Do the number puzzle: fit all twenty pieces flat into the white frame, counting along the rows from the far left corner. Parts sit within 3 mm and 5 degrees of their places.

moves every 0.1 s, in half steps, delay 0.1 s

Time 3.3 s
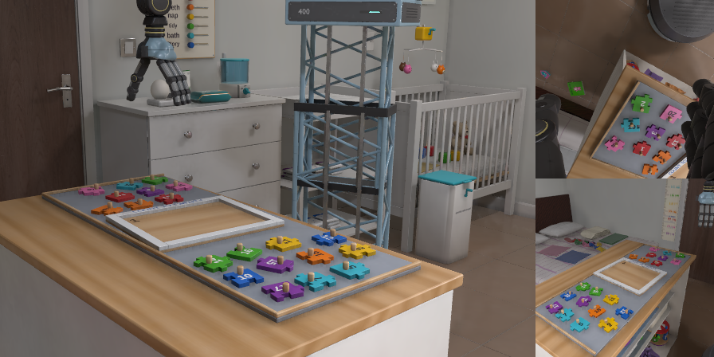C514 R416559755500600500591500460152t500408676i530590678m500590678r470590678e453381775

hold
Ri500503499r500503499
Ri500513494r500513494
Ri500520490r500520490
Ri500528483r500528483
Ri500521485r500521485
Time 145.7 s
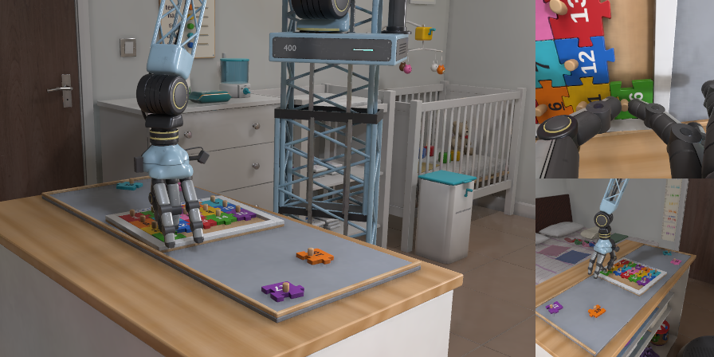C514 R446608590500600500549500413006t500484676i530599675m500513678r470595676e472439644

Rt500506498m500491497
Rt500502499m500497499
Rt500499500m500501500
hold
Rt500499500
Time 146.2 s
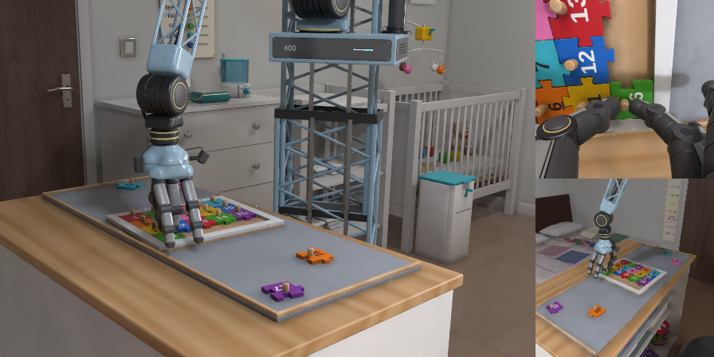C514 R446608590500600500549500413009t500483676i530599675m500515679r470595676e472439644

Rt500499500m500501500
Rt500497500m500503500
Rt500493500i500508495m500507500r500510495
Rt500494500i500514491r500519489
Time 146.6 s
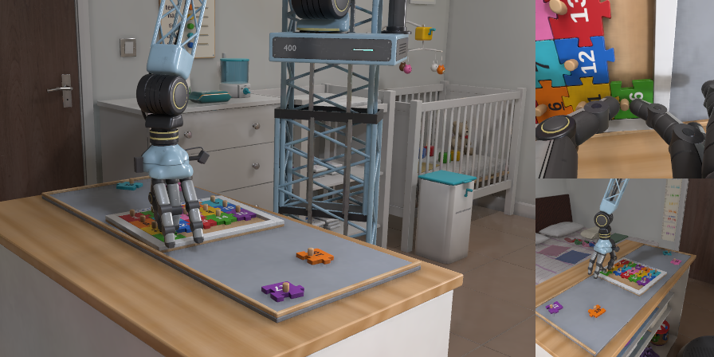C514 R446608590500600500549500413013t500481676i530599675m500517678r470595676e472439644

Rt500496500i500515490m500504500r500520488
Rt500499500i500515489r500518488
Ri500513490r500511492
R500498500r500507494
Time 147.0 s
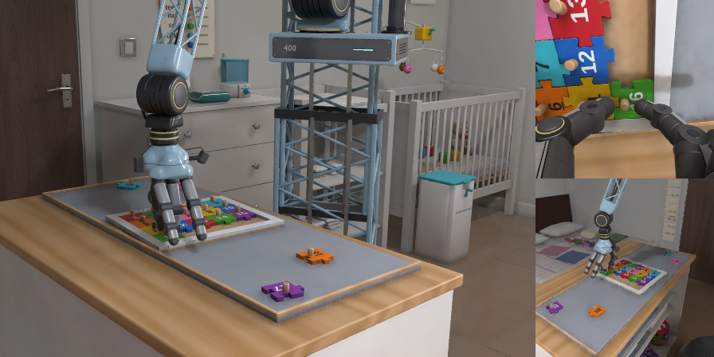C514 R446608590500600500549500413022t500476676i530617663m500522678r470619662e472439644

R500488500i500505496r500504496
R503474498i500502498
R515456485
R528450468
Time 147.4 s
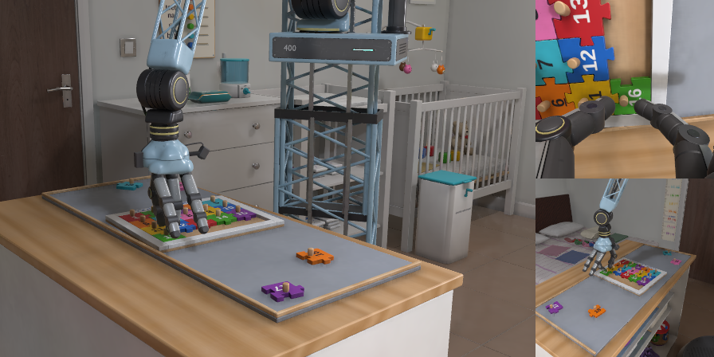C514 R446604590500600500549500413022t500476676i530624658m500522678r470624657e472437644

R550460442
R568478421
R582492406
R587498398e576528448
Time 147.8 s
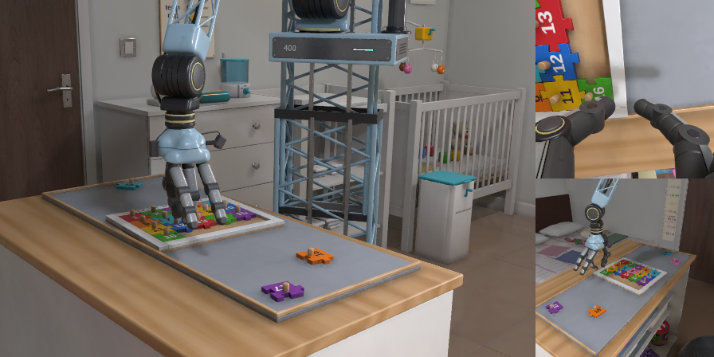C514 R458597577501600500549500413022t500476676i530624657m500522678r470624657e481433641

R589500397e576536448
R590498395e572540453
R589500397e566544458
R589500397e564548462
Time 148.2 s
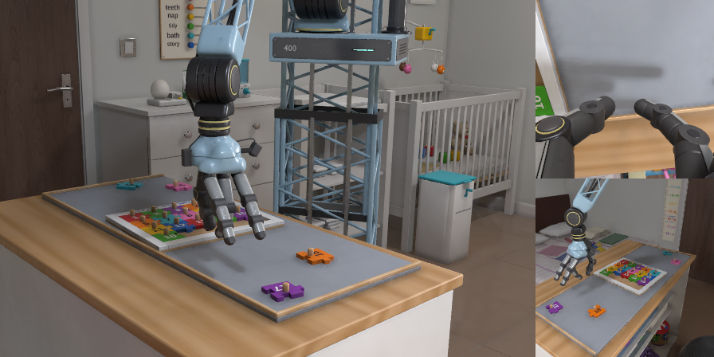C514 R477597555500600501549501413022t500476676i530624657m500522678r470624657e496441630

R589500397498498501500e562556463
R589500397e561562466
R585504402e558572468
R578510410e552580471
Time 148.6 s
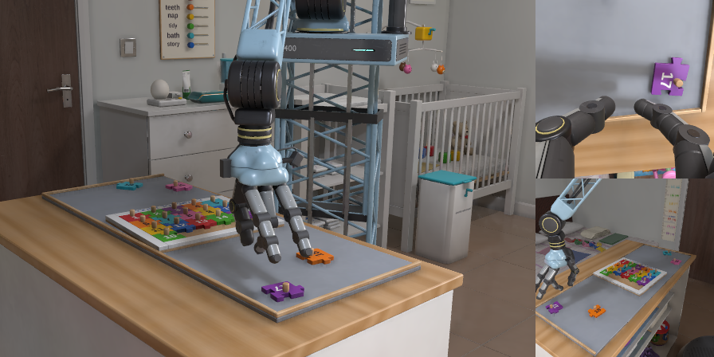C514 R496597533500600501550501413022t500476676i530624657m500522678r470624657e509453622

R561520429e540580478
R542526451
R519524476
R506516490
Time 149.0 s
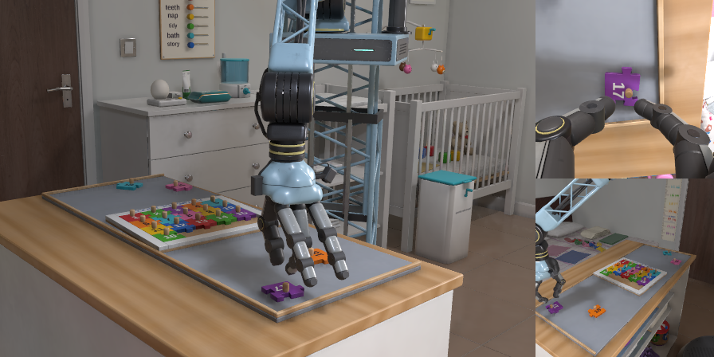C514 R507602520500600501550501413022t500476676i530624657m500522678r470624657e518470617

R500508500
hold
R500500500
hold
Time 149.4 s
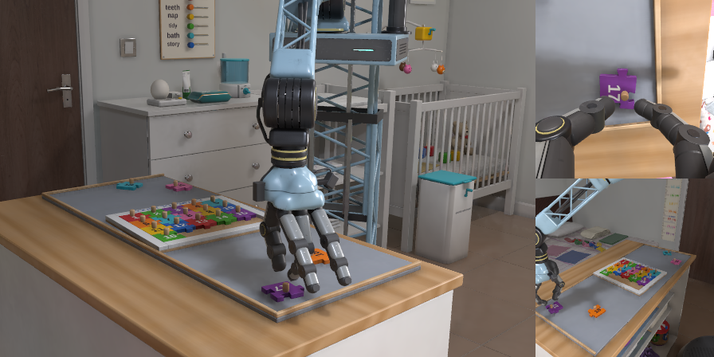C514 R508603519500600500550500413022t500476676i530624657m500522678r470624657e519472617

R500502500
R498512501
R498524501
R500530500
R500526500t500503500m500497500
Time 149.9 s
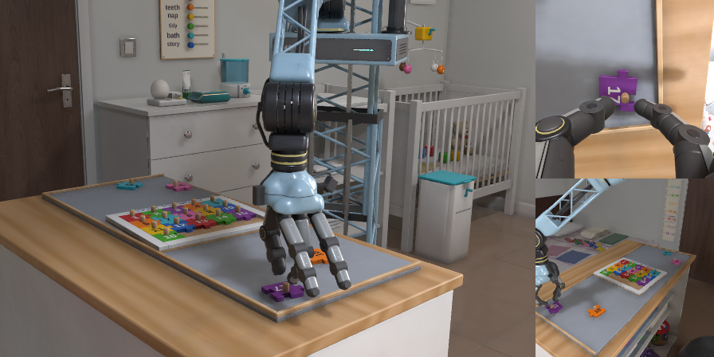C514 R507606520500600501550500413022t500476676i530624657m500522678r470624657e519475617

R501520502t500506500m500494500
R500512500
Rt500506500m500494500
Rt500506500m500494500
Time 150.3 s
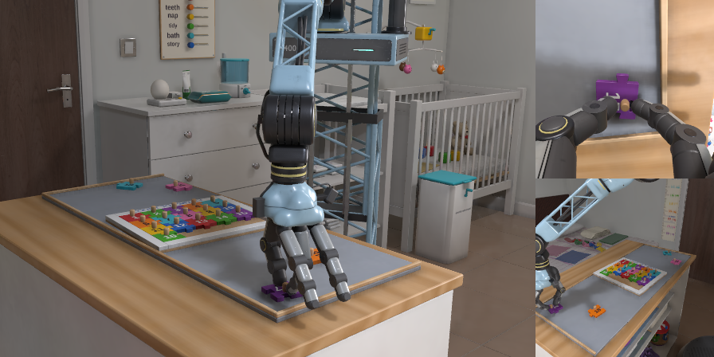C514 R508610520500600500550500413014t500480676i530624657m500518679r470624657e519479617

Rt500506500m500494500
Rt500501499m500497499
Rt500504498i500498502m500493497r500498502
Rt500507497i500494505m500489495r500495505
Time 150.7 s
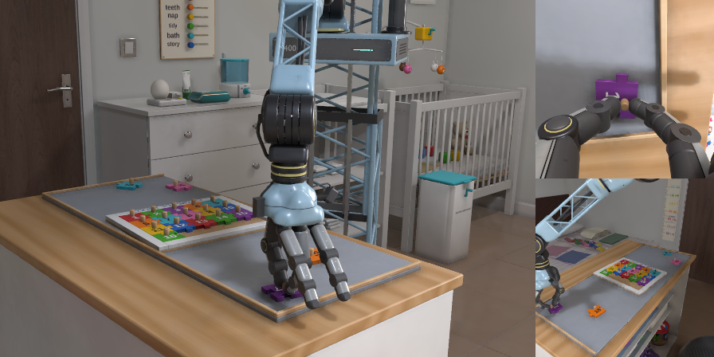C514 R508610520500600500550500413008t500483676i530624657m500514679r470624657e519479617

R498500501t500509496i500493506m500487494r500493506
R498484501t500508497i500492506r500492506
R497466504500504500500t500508497i500492506r500492506
R492444514500516500500i500492506r500492506
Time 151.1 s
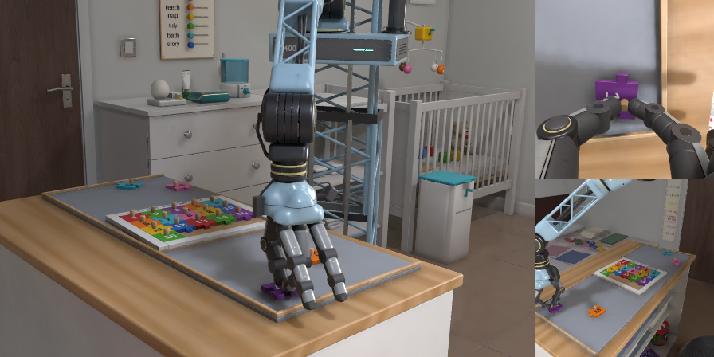C514 R507608520500600500549500413006t500484676i530616664m500513678r470616664e519478617

R483438530500530500500i500492505m500488495r500492505
R469450547500552500500i500492505r500492505
R457472567500572500500i500492505r500492505
R449490581502588499500i500492505r500492505
